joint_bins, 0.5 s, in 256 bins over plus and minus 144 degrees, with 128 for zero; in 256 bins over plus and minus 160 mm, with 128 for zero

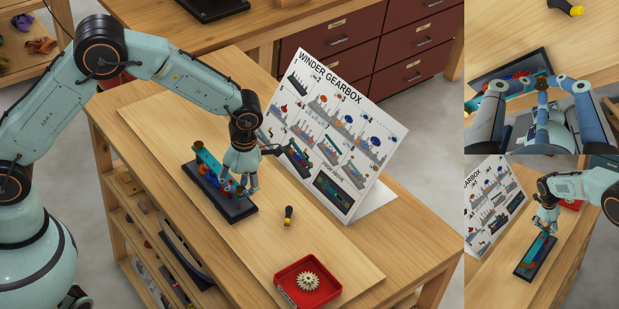R joints 32 29 94 6 51 117, 437 -272 108, 0 1 -100, -88 -47 0, 22, tips 0 -18 145, 15 10 145, -16 12 146. Torso joints 279. Base. Camera -288 -1022 1222, 49 53 -69, 75 -66 2

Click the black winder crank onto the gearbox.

129 127 126 129 130 126 57 128 123 129 132 131 129 125 130 129 128 128 128 128
